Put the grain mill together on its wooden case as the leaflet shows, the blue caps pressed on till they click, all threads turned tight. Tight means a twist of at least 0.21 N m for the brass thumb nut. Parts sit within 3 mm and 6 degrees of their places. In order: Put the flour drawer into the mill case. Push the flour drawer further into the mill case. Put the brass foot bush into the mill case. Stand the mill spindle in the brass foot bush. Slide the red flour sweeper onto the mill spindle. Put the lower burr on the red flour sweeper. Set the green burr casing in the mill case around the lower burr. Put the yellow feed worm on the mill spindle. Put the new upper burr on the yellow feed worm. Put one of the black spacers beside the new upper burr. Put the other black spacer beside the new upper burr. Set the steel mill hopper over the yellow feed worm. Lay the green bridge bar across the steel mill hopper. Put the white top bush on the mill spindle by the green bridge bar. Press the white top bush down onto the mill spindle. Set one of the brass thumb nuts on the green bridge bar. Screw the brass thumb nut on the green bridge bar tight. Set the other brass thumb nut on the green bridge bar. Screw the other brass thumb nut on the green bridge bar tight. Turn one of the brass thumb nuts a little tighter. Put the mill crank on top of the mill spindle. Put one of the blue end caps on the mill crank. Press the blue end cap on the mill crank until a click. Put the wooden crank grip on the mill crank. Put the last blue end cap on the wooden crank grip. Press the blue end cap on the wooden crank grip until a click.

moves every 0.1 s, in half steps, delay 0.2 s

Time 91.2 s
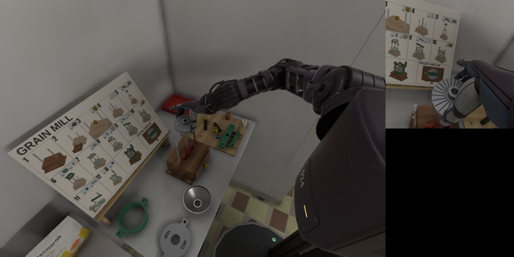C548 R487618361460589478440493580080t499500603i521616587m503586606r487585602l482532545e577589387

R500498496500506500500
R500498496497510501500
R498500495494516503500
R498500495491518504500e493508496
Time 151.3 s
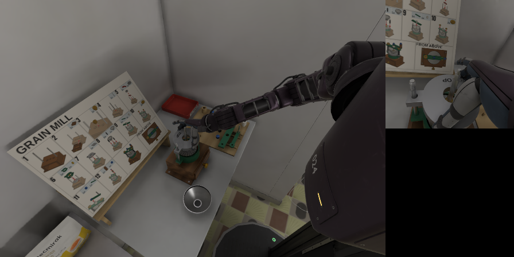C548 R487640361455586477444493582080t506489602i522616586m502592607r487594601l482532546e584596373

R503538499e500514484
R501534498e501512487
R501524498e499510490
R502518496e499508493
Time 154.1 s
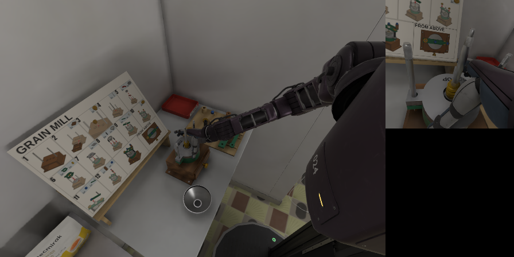C548 R487653362455586477444493582080t513483601i522616586m503610600r487608594l482532546e584601368

R529448477
R539434471e530468524
R547414464e535458528
R552406460e532456529
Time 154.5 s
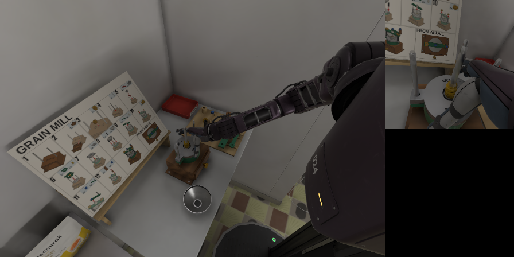C548 R490648359455586477444493582080t513483601i522616586m503610600r487608594l482532546e587599369

R545416463e526462523
R532440470e516474516
R516468484
hold
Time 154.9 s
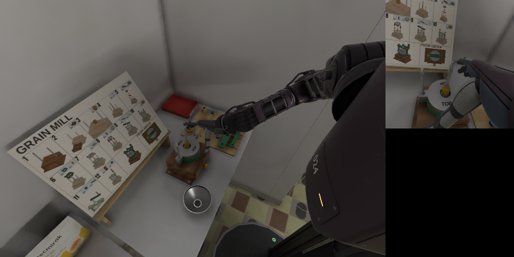C548 R498632353455586477444492582080t513483601i522616586m503610600r487608594l482532546e593591374

R499498497
hold
hold
Ri500499501
Rt500502501i500493507m501497501r500492504
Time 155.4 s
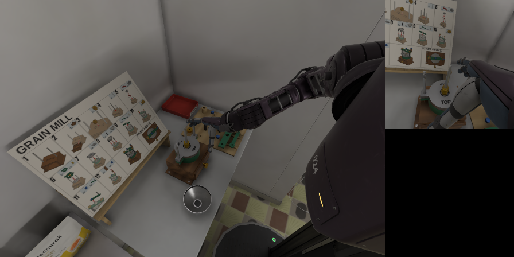C548 R502627351455586477444493582080t513483601i522616586m503610600r487608594l482532546e594590375

Rt500504502i499487511m501490503r501463508l500500501
Rt500505502i499479514m502484504r503432488l500500502
Rt500505502i499481511m502484504r504437463l500501503
Rt500503501i499486507r506464456l500501503
Rr503491472
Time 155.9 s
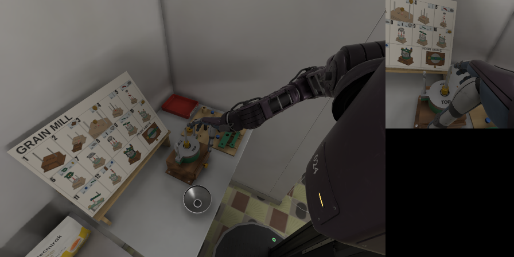C548 R502627351455586477444493582080t513486602i521607595m504603602r487585602l482532546e594590375

Rm500498500r500499489
Rr500501497
R509506509t500514501i500484501m500488500r500501498
R523514529502498496500m500488500
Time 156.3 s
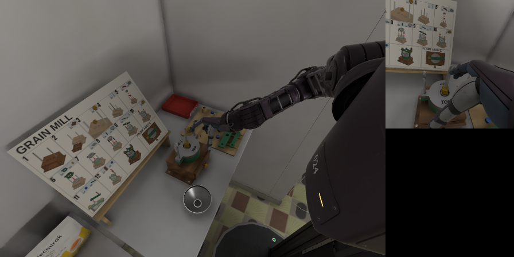C548 R502627351455586477444493582080t512489603i520590604m506590605r492533557l482533550e594590375

R537526557507496492500i500486501m500488500r500500499
R548536583511494483500i500488500m500488500
R542540603516490479500t500502499i500487500m500488500e503396552
R527538613521486475500t500503498i500489500m500488500e485404549
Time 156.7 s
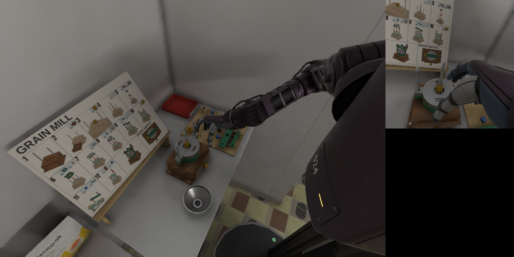C548 R506629356457587478443493581062t512502606i520574605m506578605r492534556l482533550e597583378

R511538620523482474500t500509500i500495500m500495500e471428536
R502540622524480477500t500511500i500498500m500495500e471458523
R492548619521474478500t500503500i500499500m500499500
R489560612517470477500t501510499i499493499m500492499r500500499
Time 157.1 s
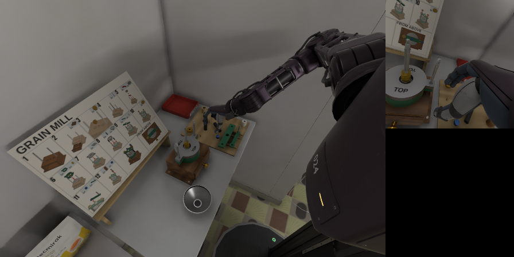C548 R512637378473595486434492575043t512507605i520561605m506565605r492534555l482533550e596566387

R484570603512468479500t500504500i500499500m500498500r499500500
R485582590508468482500t500504500i500501500r500500501
R484578567506472485500r500500501
R489564542505482491500
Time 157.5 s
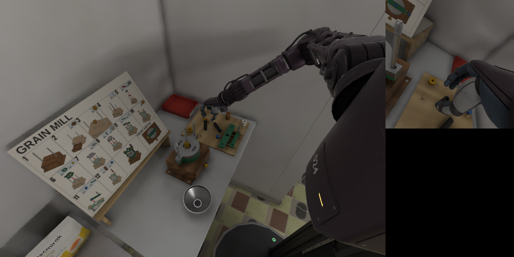C548 R511647399487599493422494562030t513516604i519558605m506560605r492534555l482533550e589567388

R495542518503490495500t500501500
hold
R501504498
hold
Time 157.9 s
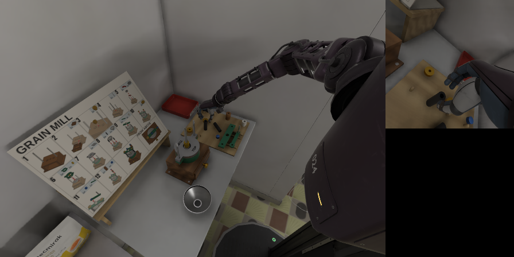C548 R509662411497600494412500548030t513517605i520560605m506561605r492534556l482533550e579575387

hold
R499508497
R497520496503502499500
R497524496
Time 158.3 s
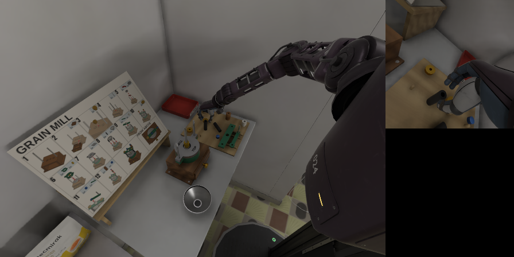C548 R509663411497600495412500548030t513518605i520560605m506561605r492534556l482533550e579575387

R500520496
hold
hold
hold
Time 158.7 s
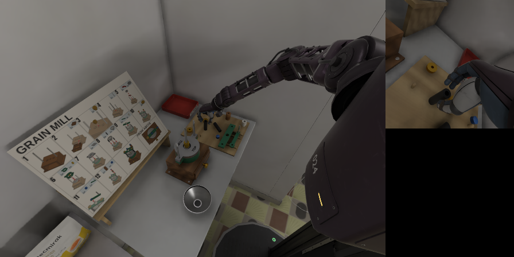C548 R509667411498600496412500548030t513518605i520560605m506561605r492534556l482533550e578579386

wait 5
Rt500505500i500495500m500495500
hold
Rt500505500i500495500m500495500
Rt500505500i500495500m500495500
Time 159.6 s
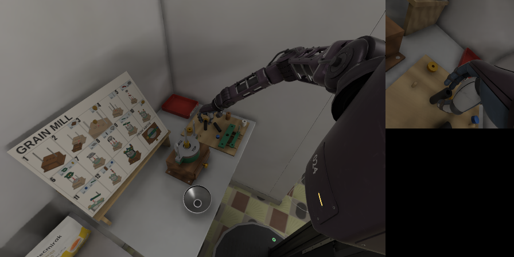C548 R509667411498600496412500548025t513520605i520558605m506559605r492534556l482533550e578579386

Ri500495500m500495500
Rt500504500i500495500m500495500
Rt500505500i500495500m500495500
Rt500500499i500499500m500495500
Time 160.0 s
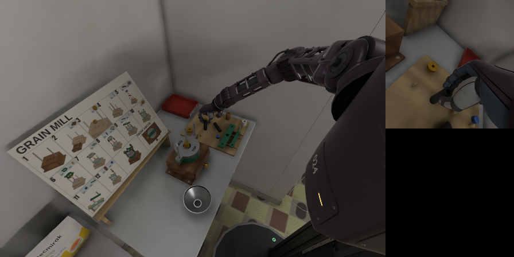C548 R509667411498600496412500548014t513525605i520552605m506552605r492534556l482533550e578579386

Rt500504499i500498499m500498499r500500499
Rt501510497i499496498m499497498r500500498l500500499
Rt501512497r500500497l501500498
Rt501510497
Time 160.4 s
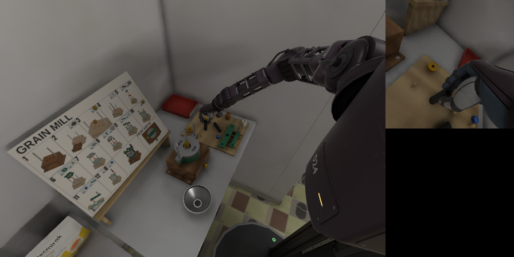C548 R509667411498600496412500548013t513525605i520550605m506550606r492534555l482533550e578579386

R502486496i499495499r500500498l501500498
R502466496m500496498r500500498l500500498
R499442497t500508498i499494498r500500498l500500498
R495422493500498500500
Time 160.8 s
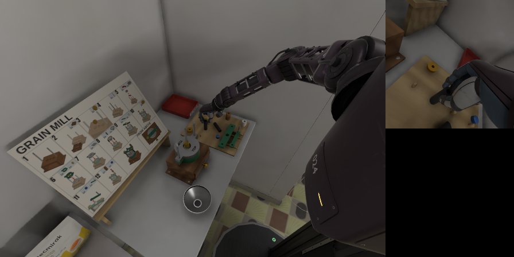C548 R509666411498600496412500548011t513527604i520551606m505550605r492534553l483533547e578579386

R488404484498494499500r500500498l500500498
R480388471498492499500
R469382458498488499500t500511497r500500498l500501498
R461382447498486499500t500512496i499494498m500496498r500501498
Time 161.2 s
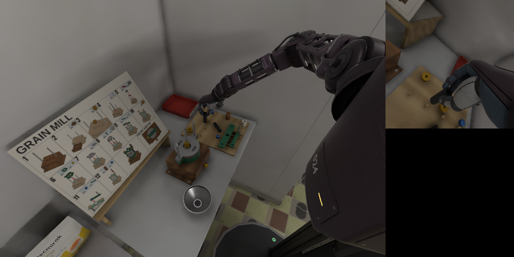C548 R508653410498600496412500547011t513527605i520551605m505550605r492534551l482533546e582569389

R455388437498482499500t501513496i499493498
R454396429498482499500t501512496m500495498l500501499
R452404421497482501500r500501499
R451412414499482502500
